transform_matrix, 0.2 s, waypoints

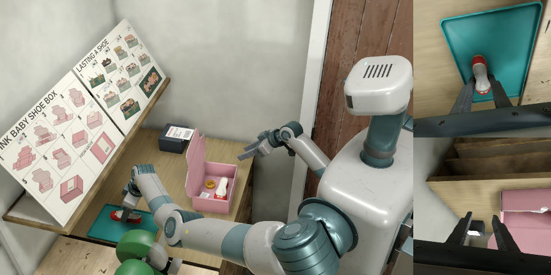R 659 -348 986, 71 15 -68, -20 98 0, 50. L 844 147 911, 37 17 -91, -41 91 1, 36. Base. Camera -138 740 2159, 53 -57 -63, -75 -66 -4
right matrix: -0.672 -0.198 0.714 0.659 -0.133 0.980 0.147 -0.348 -0.729 0.004 -0.685 0.986; gripper: 0.050
left matrix: -0.836 -0.409 0.366 0.844 -0.371 0.913 0.172 0.147 -0.404 0.007 -0.915 0.911; gripper: 0.036
base: 0.000 0.000 0.000

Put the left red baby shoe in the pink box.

right matrix: -0.671 -0.198 0.714 0.659 -0.133 0.980 0.146 -0.348 -0.729 0.003 -0.684 0.986
left matrix: -0.835 -0.409 0.367 0.841 -0.373 0.913 0.169 0.146 -0.404 0.004 -0.915 0.947; gripper: 0.029
